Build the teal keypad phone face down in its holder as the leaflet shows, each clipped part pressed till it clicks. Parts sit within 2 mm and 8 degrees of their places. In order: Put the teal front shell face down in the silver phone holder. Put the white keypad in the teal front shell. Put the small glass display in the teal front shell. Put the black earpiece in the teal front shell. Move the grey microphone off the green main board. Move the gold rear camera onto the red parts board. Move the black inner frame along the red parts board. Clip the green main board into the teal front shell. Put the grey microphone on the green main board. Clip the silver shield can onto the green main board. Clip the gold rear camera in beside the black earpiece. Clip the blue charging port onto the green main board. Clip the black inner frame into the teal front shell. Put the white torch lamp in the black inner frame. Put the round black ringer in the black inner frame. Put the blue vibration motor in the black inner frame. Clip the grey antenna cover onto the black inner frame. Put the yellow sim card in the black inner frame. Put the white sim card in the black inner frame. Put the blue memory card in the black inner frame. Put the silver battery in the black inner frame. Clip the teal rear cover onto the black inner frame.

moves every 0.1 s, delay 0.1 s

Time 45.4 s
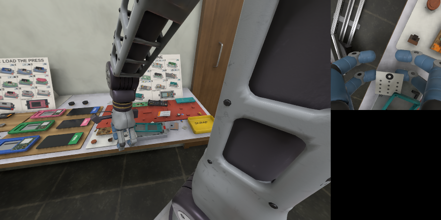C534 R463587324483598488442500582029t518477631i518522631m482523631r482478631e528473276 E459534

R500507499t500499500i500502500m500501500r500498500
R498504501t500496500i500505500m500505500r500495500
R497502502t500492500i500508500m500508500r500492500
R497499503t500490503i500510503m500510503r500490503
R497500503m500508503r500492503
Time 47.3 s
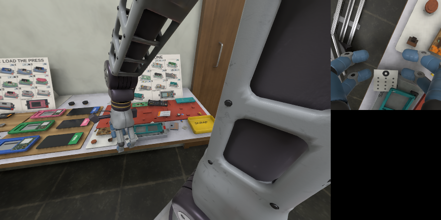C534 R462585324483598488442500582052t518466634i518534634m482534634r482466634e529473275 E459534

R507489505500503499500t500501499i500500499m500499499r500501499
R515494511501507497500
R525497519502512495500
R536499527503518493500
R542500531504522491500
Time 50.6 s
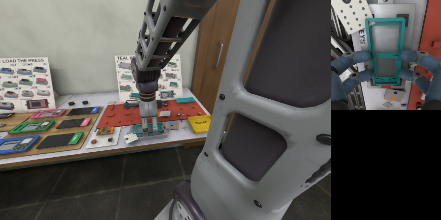C534 R487586343498600499481501598046t518468632i518531632m482530631r482469632e529473275 E459534

Ri500493498m500493498r500507498
R500500500t500505499i500492498r500508498
Rt500506498m500491497r500509497
Ri500490497m500490497r500510497
Rt500507497m500489496r500511496
R500500499500502500500t500508497i500488496m500488496r500512496
R500500498500506500500
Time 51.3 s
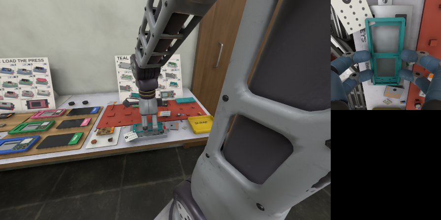C534 R487584343498600499481501598046t518469632i518531632m482531631r482469632e530473274 E459534

R499499496500511500500t500509496i500486495m500486495r500514495
R498499494500517499500
R498499492500522499500
R498500491500525499500
R497500490500526499500
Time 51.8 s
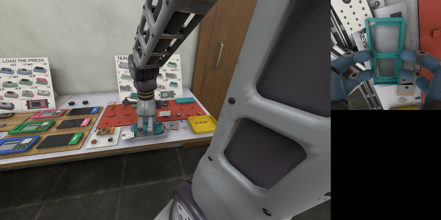C534 R486584340498600499508501600046t518469632i518531632m482531631r482469632e531473273 E459534

R497500490500527499500
R497501491499525499500
R498501492499521499500
R498502494500517499500
R499501495500513499500
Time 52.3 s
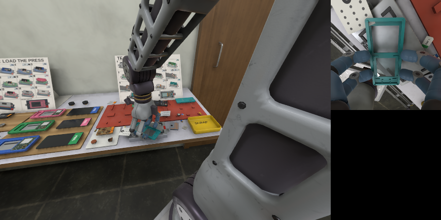C534 R485584336500600499548501588046t518469632i518531632m482531631r482469632e532473271 E459534

R499501497500508500500
hold
R500500499500501500500
R500500500
hold
hold
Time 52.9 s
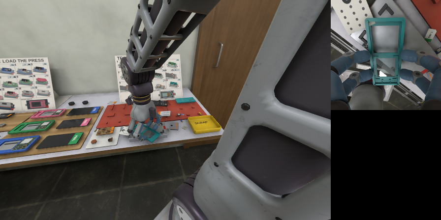C534 R485584335501600499557500582046t518469632i518531632m482531631r482469632e533473270 E459534

R500502500
R500504500
R499505500
R499505500501500500500
R500504500
hold
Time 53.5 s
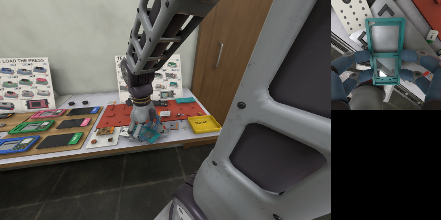C534 R485586335501600500557500582046t518469632i518531632m482531631r482469632e532473271 E459534

R500501500
R498501500
hold
hold
hold
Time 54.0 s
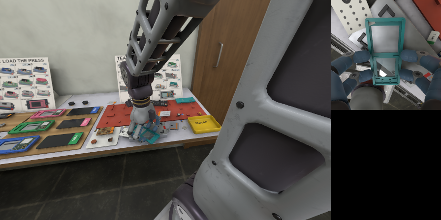C534 R484587335501600500557500582046t518469632i518531632m482531632r482469632e532473272 E459534

Rt500507498i500490497m500490497r500510497
Rt500502499i500498499m500498499r500502499
Rt500500501i500500501m500500501r500500501
Rt500499502i500501502m500501502r500499502
Rt500498502m500502502
Rt500499501i500502502m500501502r500498502
Ri500501502
Ri500501502r500499502
Rr500500501
hold
Rt500499500
